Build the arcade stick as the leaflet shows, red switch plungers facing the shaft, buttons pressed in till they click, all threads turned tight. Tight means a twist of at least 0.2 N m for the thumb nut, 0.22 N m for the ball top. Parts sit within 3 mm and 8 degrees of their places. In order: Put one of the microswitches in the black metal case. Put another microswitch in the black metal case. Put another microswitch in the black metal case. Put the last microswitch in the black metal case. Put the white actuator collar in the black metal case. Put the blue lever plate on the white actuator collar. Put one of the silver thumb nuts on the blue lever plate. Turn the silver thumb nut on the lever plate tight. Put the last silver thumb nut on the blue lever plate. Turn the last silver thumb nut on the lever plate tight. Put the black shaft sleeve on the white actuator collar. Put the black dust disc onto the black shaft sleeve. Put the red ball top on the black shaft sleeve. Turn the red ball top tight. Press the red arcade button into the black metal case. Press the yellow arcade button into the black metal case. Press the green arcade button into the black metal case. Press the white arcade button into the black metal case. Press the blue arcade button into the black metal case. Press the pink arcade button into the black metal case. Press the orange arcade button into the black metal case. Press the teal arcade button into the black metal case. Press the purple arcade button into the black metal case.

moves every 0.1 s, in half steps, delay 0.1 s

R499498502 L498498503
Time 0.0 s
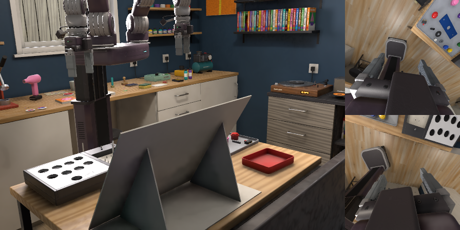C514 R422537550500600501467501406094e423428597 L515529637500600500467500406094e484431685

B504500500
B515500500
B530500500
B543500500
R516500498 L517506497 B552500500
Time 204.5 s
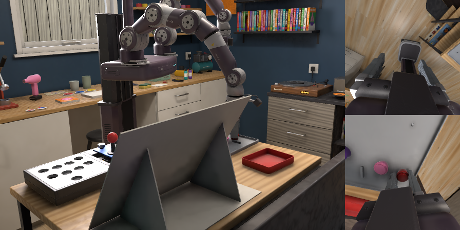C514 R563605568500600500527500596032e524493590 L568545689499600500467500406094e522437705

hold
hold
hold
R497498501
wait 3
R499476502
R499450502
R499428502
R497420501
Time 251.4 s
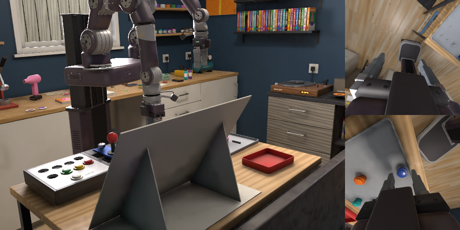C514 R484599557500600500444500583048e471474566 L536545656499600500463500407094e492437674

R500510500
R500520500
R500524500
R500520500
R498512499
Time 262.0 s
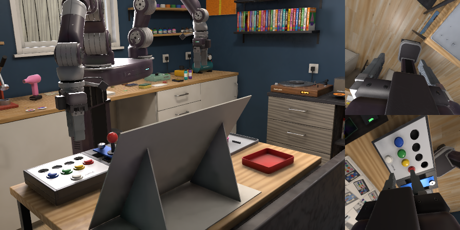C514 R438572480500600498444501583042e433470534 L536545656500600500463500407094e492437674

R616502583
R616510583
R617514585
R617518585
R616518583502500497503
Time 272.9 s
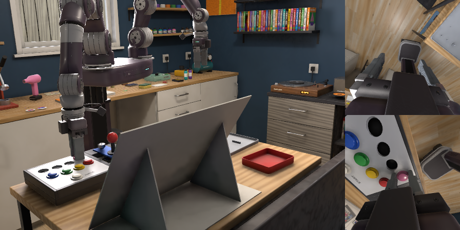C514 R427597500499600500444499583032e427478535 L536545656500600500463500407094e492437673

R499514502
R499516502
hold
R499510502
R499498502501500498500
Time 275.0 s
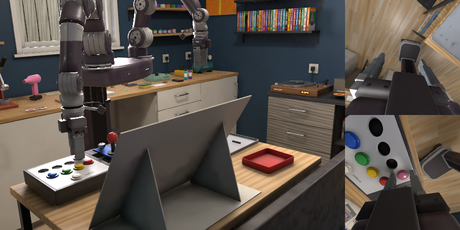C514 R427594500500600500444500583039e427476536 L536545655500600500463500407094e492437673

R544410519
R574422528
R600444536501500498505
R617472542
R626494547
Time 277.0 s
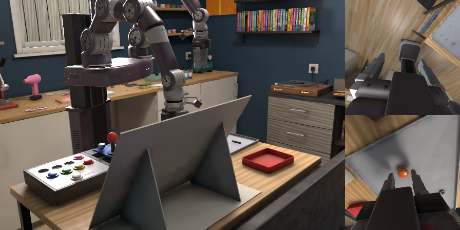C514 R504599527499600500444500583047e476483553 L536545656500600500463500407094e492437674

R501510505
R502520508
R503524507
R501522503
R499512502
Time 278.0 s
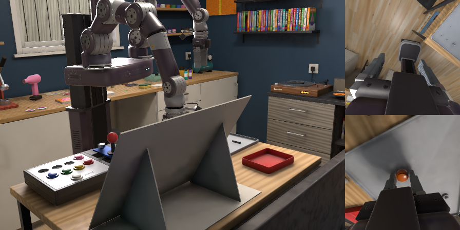C514 R505605528500600500444500583032e478488553 L536545656500600500463500407094e492437674

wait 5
R497498501
hold
hold
hold
R496472500
R492444498
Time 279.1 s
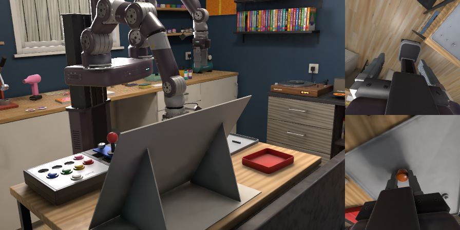C514 R505604528499600500444499583032e478487552 L536545656499600500463500407094e492437674

R479414492
R460400485500500500500
R435400473
R413410462
R397430455
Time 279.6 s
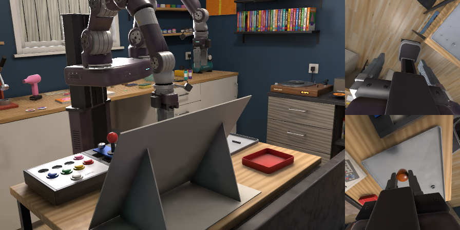C514 R495582524501600500444501583032e468470555 L536545656499600500463500407094e492437674

R386448449
R378464446
R376474447
R374484446
R374492446
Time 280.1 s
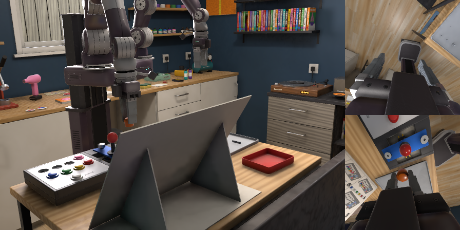C514 R465571510501600500444500583032e449460551 L536545656499600500463500407094e492437673

R374502446
R374512446498500503500
R379528449
R389544453
R415562463
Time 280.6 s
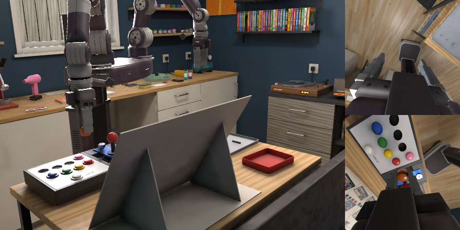C514 R434575496501600501444500583032e432463542 L536545656499600500463500407094e492437673

R442572477
R469568489
R486554496
R496532500
R499516502
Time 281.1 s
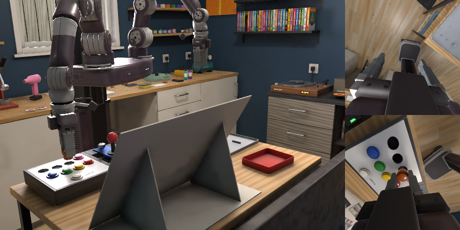C514 R423591491500600501444500583032e425477533 L536545656500600500463500407094e492437674

R499506502
hold
hold
hold
R501508503
R500520504e500522500 Le500498500
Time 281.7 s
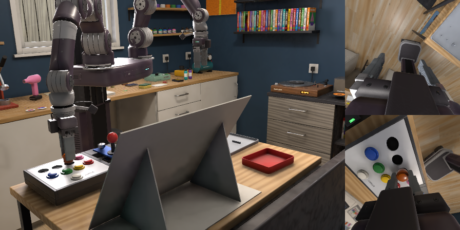C514 R423593491500600500444500583032e425479532 L536545656500600500463500407094e492437673

R499524502
R497520501
R499512502
hold
hold
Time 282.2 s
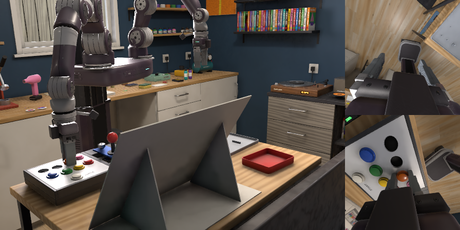C514 R423597491500600500444500583032e425483531 L536545656500600500463500407094e492437673

hold
R499498502
R499494502500500500510
R499494502500500500507
hold
hold
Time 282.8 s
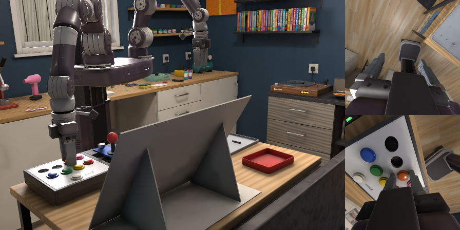C514 R423597491500600501444500583039e425483532 L536545655500600500463500407094e492437673

hold
R499498502500500500461
hold
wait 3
R499502502
R499508502
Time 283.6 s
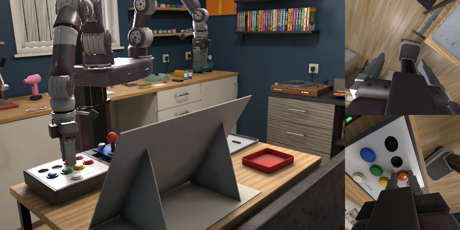C514 R423597491500600501444500583032e425483532 L536545656500600500463500407094e492437673

R499512502
R499516502
hold
hold
R499502502
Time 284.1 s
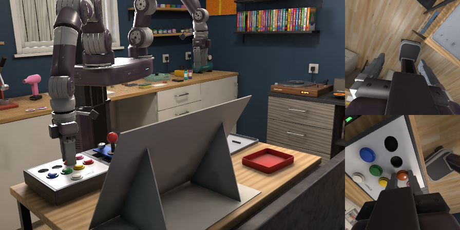C514 R423597491500600500444500583032e425484531 L536545656500600500463500407094e492437673

R499492502
R499490502
hold
hold
R499490502497500501510
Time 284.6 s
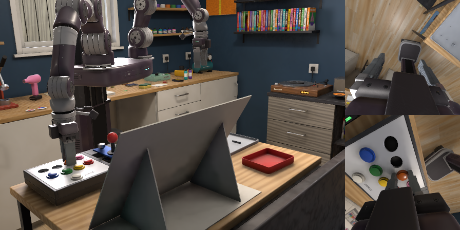C514 R423597491500600501444499583032e425483532 L536545655500600501463500407094e492437673

R499490502498500499507
R500496504500500500500
hold
hold
R499498502
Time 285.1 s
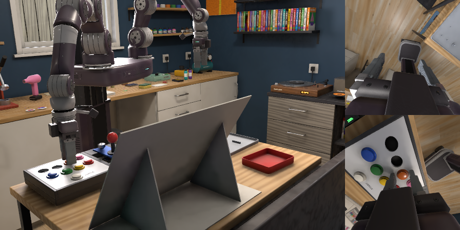C514 R423596491500600500444500583039e425482532 L536545656500600500463500407094e492437673

hold
hold
hold
hold
R501474503
R507446504500500500503
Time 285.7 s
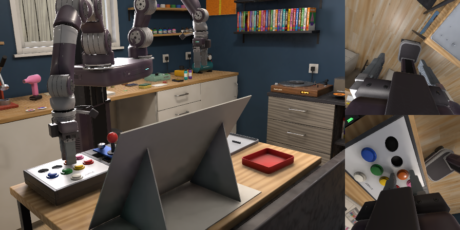C514 R423596491500600500444500583039e425482532 L536545656500600500463500407094e492437673

R523422509
R541412517
R572418524
R597436532
R615458538
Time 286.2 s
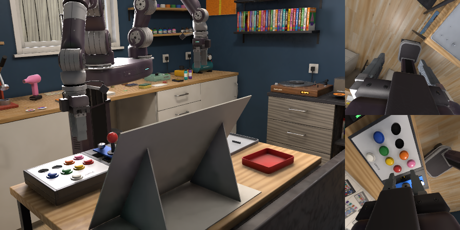C514 R435576494500600499444500583042e430468540 L536545656500600500463500407094e492437673

R624476541501500498504
R629490542
R629502542
R629510542
R628516543
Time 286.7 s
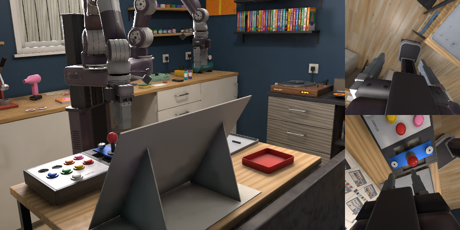C514 R467573504499600499444500583046e447463547 L536545656500600501463500407094e492437673

R628518543502500497500
R626520542
R626520542
R626522542
R628522543
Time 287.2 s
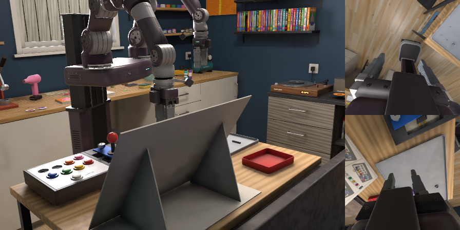C514 R500578515499600500444499583046e466470551 L536545656500600500463500407094e492437673

R626524542
R624530541
R616538539
R597550532
R572558524
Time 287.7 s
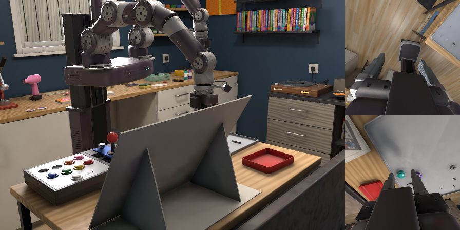C514 R531586524499600500444499583046e485485556 L536545656500600500463500407094e492437673

R540558515
R518550508
R504532505
R501516503
R499506502
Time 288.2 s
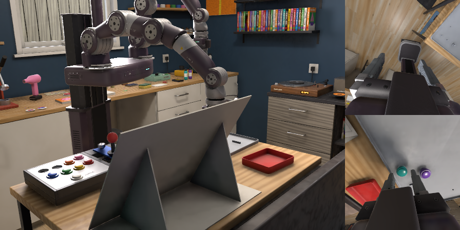C514 R539599527499600500444500583046e491501557 L536545656500600500463500407094e492437674

hold
hold
R498508499
R497520498
R498526499
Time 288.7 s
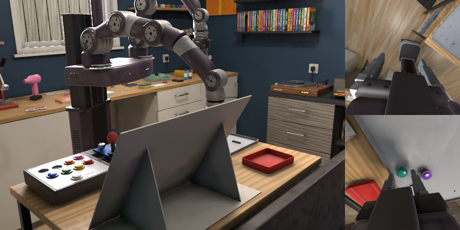C514 R539601527500600500444500583046e492502557 L536545656500600500463500407094e492437674

R500522500
R497512501
R497502501
hold
R499498502500500500460
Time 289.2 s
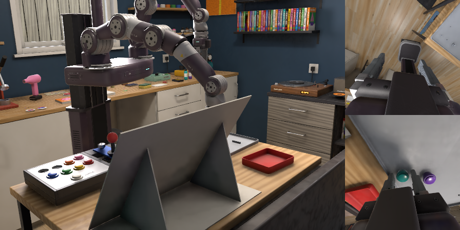C514 R539605526500600500444500583046e492506557 L536545656500600500463500407094e492437674

R499498502500500500460
R499498502500500500468
hold
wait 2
R491472499
R480448495
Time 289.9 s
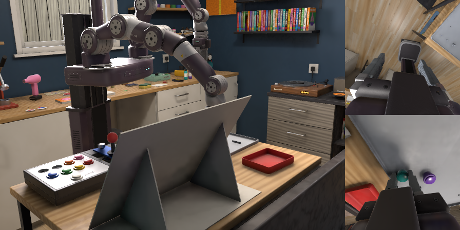C514 R539605526500600500444500583032e492507557 L536545656499600500463500407094e492437674

R451430485
R419428475
R392434466
R376448459
R368458456
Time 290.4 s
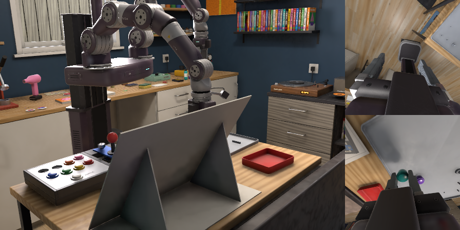C514 R524589521501600500444501583032e483486554 L536545656499600500463500407094e492437674

R368462456
R368464456
R368464456
R367464458
R367464458
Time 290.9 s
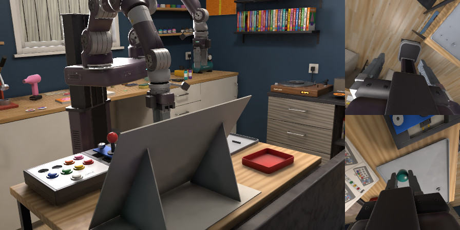C514 R491580509501600500444500583032e463471548 L536545656499600500463500407094e492437673

R367466458
R366468455
R366472455
R365478457
R365488457498500503500
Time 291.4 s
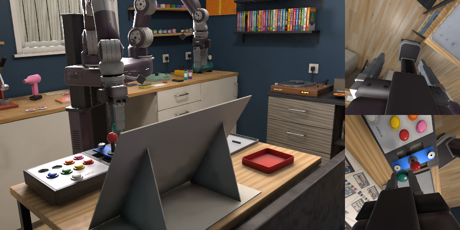C514 R457572498501600501444500583032e443464543 L536545656499600500463500407094e492437673

R365500457
R370520460
R381542465
R410564472
R441576481
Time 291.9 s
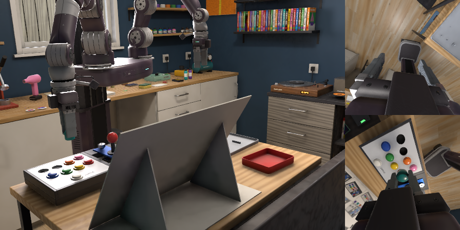C514 R424575486501600501444500583032e425469536 L536545656499600500463500407094e492437673

R469572493
R487558499
R496536502
R499518502
hold
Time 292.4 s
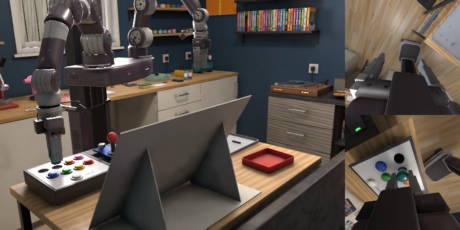C514 R416591484500600500444500583032e420482530 L536545656500600500463500407094e492437673

hold
hold
R499510502
R499520502
R499524502
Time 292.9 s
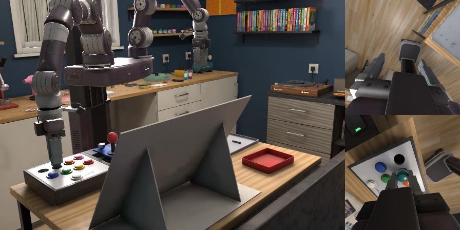C514 R416593483500600500444500583032e420483530 L536545656500600500463500407094e492437673

R499520502
R499516502
hold
hold
R499498502
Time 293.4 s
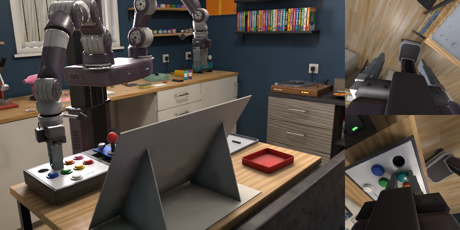C514 R416597484500600500444500583032e420487528 L536545656500600500463500407094e492437673

R499494502500500500510
R499494502500500500507
hold
hold
hold
